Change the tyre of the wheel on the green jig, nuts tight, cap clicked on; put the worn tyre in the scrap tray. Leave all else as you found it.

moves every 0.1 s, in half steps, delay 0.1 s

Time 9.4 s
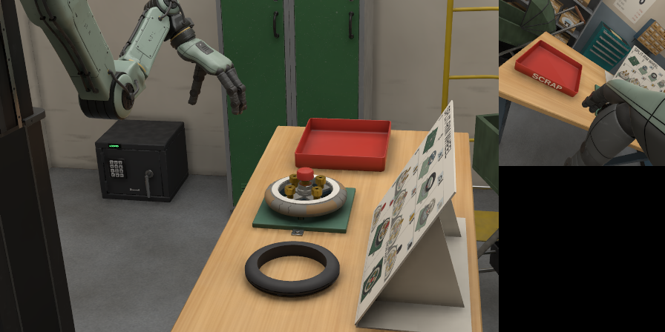C524 R473658714500600500590500456115t519487648i527625649m505626650r484626645e419628646

hold
Rm500498500
Ri497500500m500477498r500488501
Ri495500500m501448482r500451492
Ri493500499m502435455r502430465
Rm502452449r503439437
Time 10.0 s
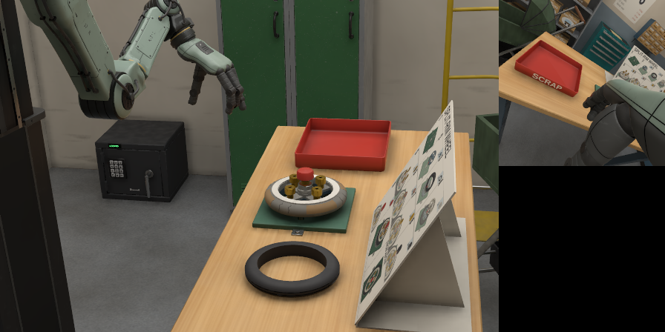C524 R473658714500600500590500456100t519487648i524624649m506587641r483594644e419628646

Rm502479463r504471444
hold
Rm501498492r500500491
Rm500499494
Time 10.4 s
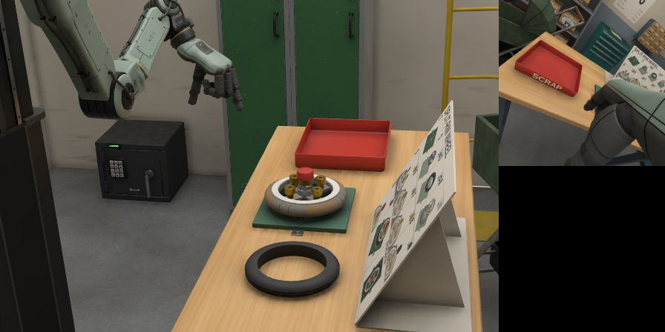C524 R473658714500600500590500456081t520487647i520621650m508553595r487549581e419628646

R500494500
R500480500r500500499e500482500
R500468500e500464500
R500464500e500460498
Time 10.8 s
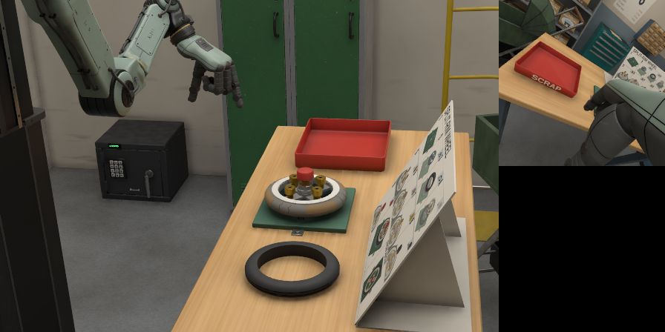C524 R473655715500600500590500456080t520487647i520621650m508552589r487549580e419626646

R498474498e500472498
hold
R500498500
hold
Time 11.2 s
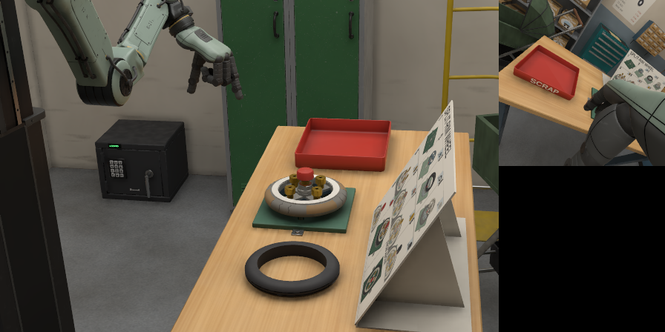C524 R473651714500600500590500456080t520487647i520621650m508552589r487549580e419620646

hold
hold
R512502480500494500500t500502500i500499500
R529506457500488500500t500505501i500495500
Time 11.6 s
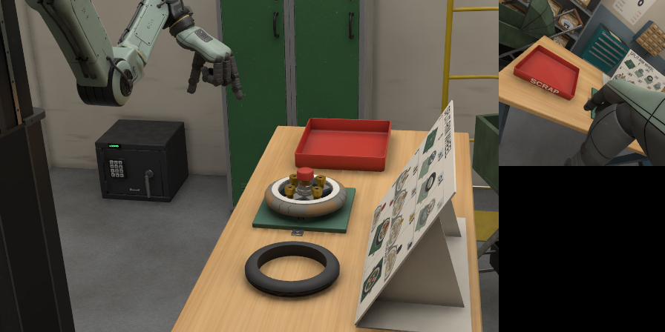C524 R473651714500600500590500456080t520487647i520621650m508552589r487549580e419620646

R541508433500486500500t500508501i500493500
R552508420500486500500t500510501i500494499
R555510415500486500500t500511500
R555512415500486498500t500511500i500495499
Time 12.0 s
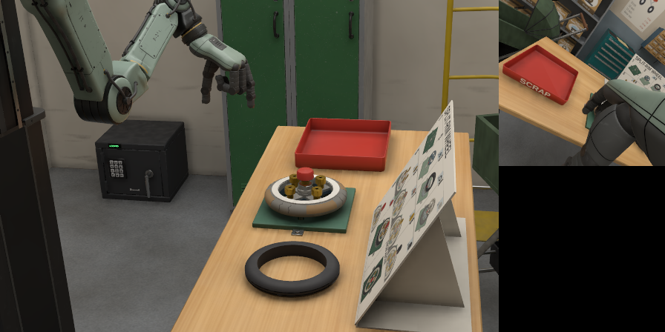C524 R483652699499600500594501466065t520497649i520610651m508552589r487549580e420626634

R553512414500488498500t500511500i500493500
R553512414500488500500t499511500i499491500
R555510415500488500500t500511500i500490500
R555510415498488498500t500510500i500490500
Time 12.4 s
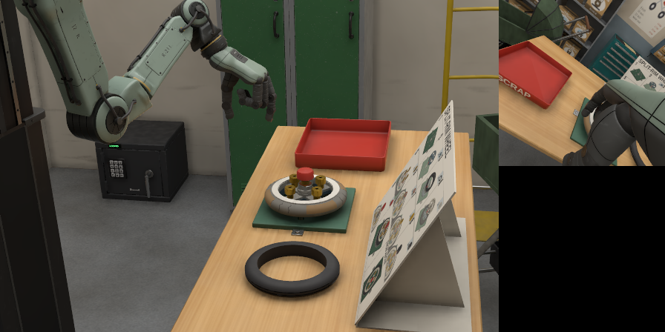C524 R495655681499600501597501476047t519511649i520602650m508552589r487549580e419630620

R555510417498488498500t500503500i500495500
R555512417500488498500t501511499i501488499m500500499r500500499
R553512414500488498500t500499500i500499500m500501500r500499500
R553510414498486498500t500501500i500498500
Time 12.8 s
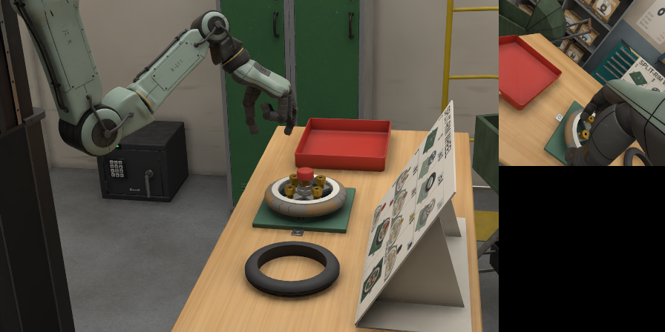C524 R507657662499600501599501485032t520520648i520590650m508552589r487549579e417632610

R555510417498486498500t500501500i500498500m500500501r500500501
R554510419500486498500t501521497i502479496m500500498r500501498
R547510427500486500500t500501500i499500500m500499500r500501500
R538508442500486500500t500498500
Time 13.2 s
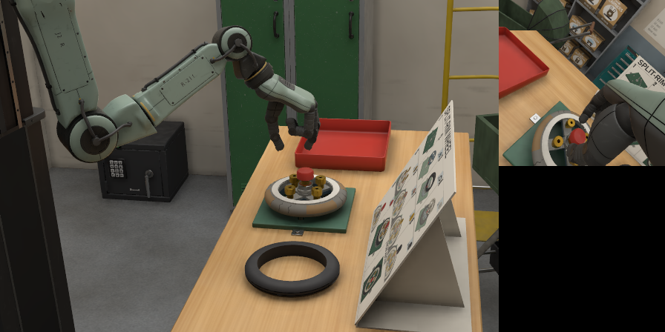C524 R519660644500600501600500497018t520529648i521580649m508553588r487549579e416632605

R521504467498492498500t499491501m500500501
hold
hold
hold
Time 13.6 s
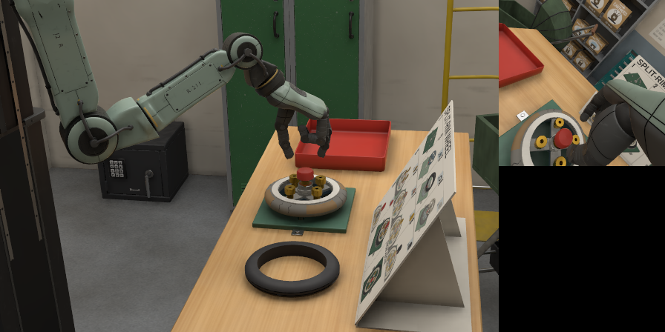C524 R523660638500600500600500502030t519522648i519591650m508552589r487549580e417632603

hold
hold
R502516502
R501534506
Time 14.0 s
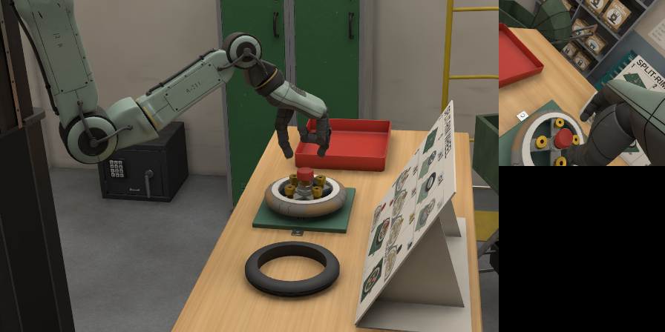C524 R523661638500600500600500502031t519522648i519591650m508552589r487549580e417632603

R499542506
R499544504
R500542502502500500500
R500536502
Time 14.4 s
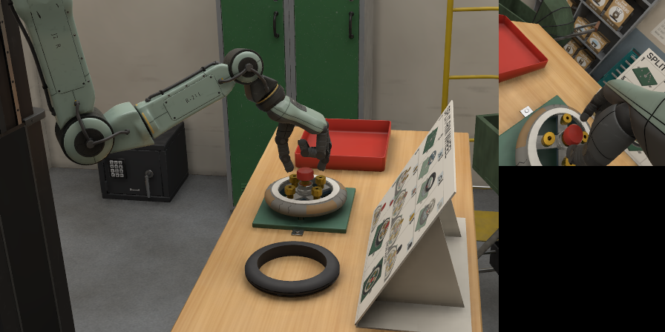C524 R523670639500600500600500502031t519522648i519591650m508552589r487549580e415633603

R500522502
hold
R500500500
hold
Rt500502500i500498500
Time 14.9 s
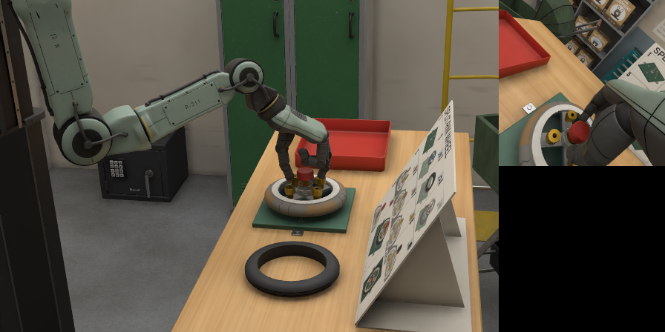C524 R523674639500600501600500502031t519522648i519591650m508552589r487549580e414633602

Rt500506500i500494500
hold
Ri500494500
Rt500503500i501494500
Rt500503500i501494500
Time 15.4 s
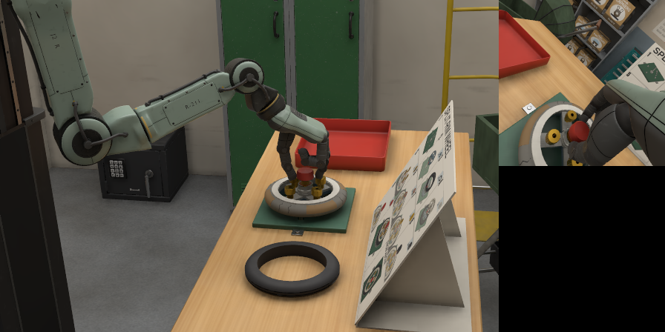C524 R523674639500600501600500502022t520528648i520585650m508552589r487549580e414633602

Rt500503500i501494500
Rt500499500i500498499
Rt501514497i502484496m500500498r500500498
Rt503529491i505471489m500500496r500500496
Rt504539486i507462484
R500494500m500500496r500500497
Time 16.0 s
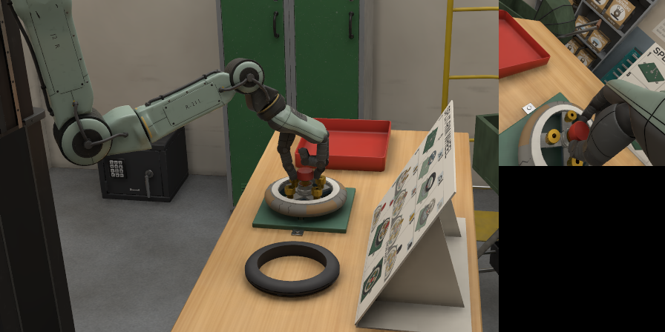C524 R523674639500600501600500502017t520530648i521580650m508552587r487549578e414633602

R500488500498500500500i506462484m500500496r500500497
R500484500t504538486m500500496r500500497
R498482500i507463484m500500496r500500497
R498482500m500500496r500501497
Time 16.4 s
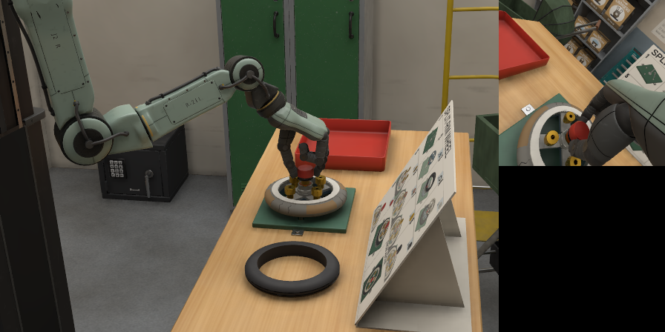C524 R523672639500600500600500501016t519530648i522579650m508552582r487549574e415633603

R500480500
Rm500500497r500501497
R502496500
Rt506539485m500501498r500501497
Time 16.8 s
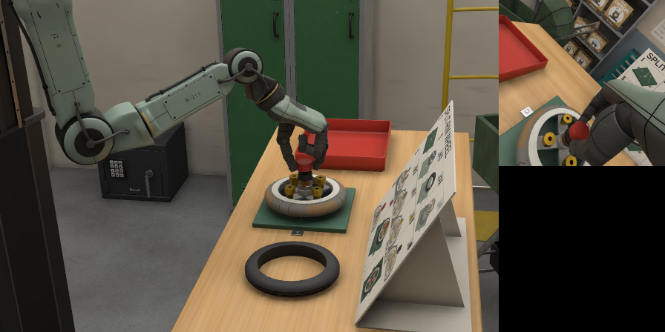C524 R523669639500600500600500501016t518530648i521579650m508553578r487550570e415633603

hold
R498496500t506536487i506466486m500501499r499501498
R500474502500502500500t505529491i505471490m500501499
R500452510500508500500t504525493i503475492
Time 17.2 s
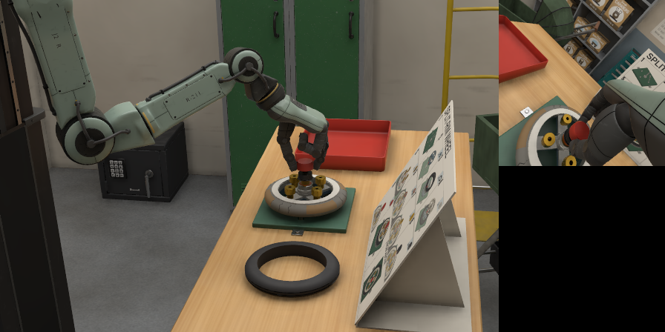C524 R523668639500600500600500501016t519531648i521579650m508554576r487551567e416633603

R498452544500522500500t504522494i502478493
R493472578500536500500t503520495i502480494
R494504597500542502500t502518495i503481494
R493532599500540502500t502517496i503482495
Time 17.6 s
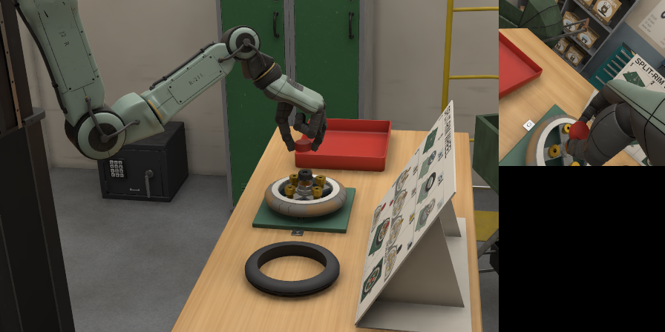C524 R522660648500600500599500486018t520530648i520579650m508554575r486551567e421632608

R494554593500536500500i503483495
R494564584500532500500t501516497i502484496
R494570572500530500500
R494572562502526500500t501515496i502485496
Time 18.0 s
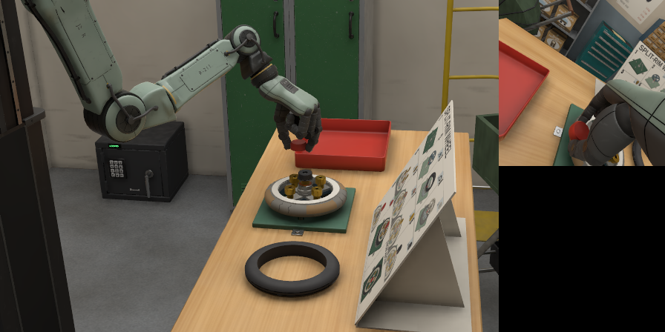C524 R521670669500600499591500458018t520530648i521579650m508554575r486551567e429628620

R495578546502522500500
R498582530502520498500
R499564514500512498500
R499536504
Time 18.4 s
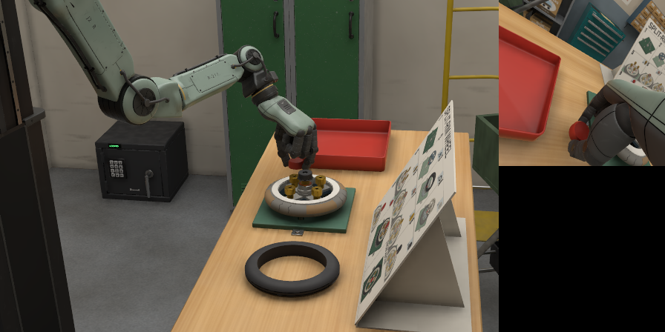C524 R520688679500600500582500442018t520530648i520580650m508554575r486551567e434624630

R498516500502500500500t501515497
hold
hold
Rt501509498i501491498
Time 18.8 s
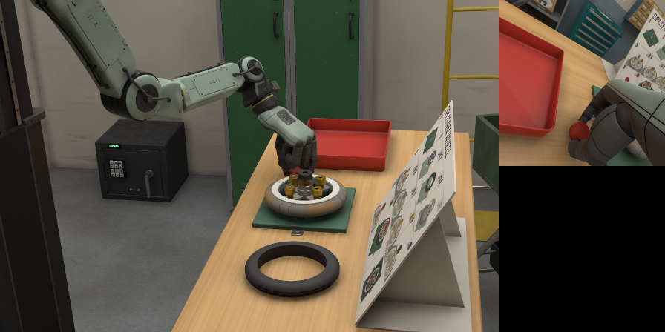C524 R520692680501600500581499441018t520530648i520579650m508554575r486551567e435623632

Rt500502500i500499500
Rt500499500i500501500
hold
Ri500501500
